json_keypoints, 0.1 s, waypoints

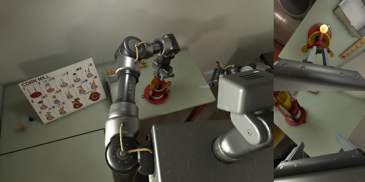R 586 -261 136, 31 54 -79, 87 -50 0, 108. L 575 37 210, 0 0 -100, 75 66 0, 22. Base. Camera -38 243 1128, 49 -6 -87, -7 -100 2
{"right": {"points": [549.2, -324.9, 230.1, 530.7, -228.6, 135.9, 641.6, -292.5, 135.7]}, "left": {"points": [575.4, 37.4, 330.0, 591.0, 51.1, 210.0, 559.6, 23.5, 210.1]}, "base": [0.0, 0.0, 0.000]}

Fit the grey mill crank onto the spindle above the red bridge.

{"right": {"points": [549.3, -324.3, 230.3, 530.5, -228.2, 136.0, 641.5, -291.8, 135.8]}, "left": {"points": [575.2, 37.3, 324.4, 587.4, 48.5, 204.4, 563.6, 27.4, 204.3]}, "base": [0.3, 0.0, 0.000]}
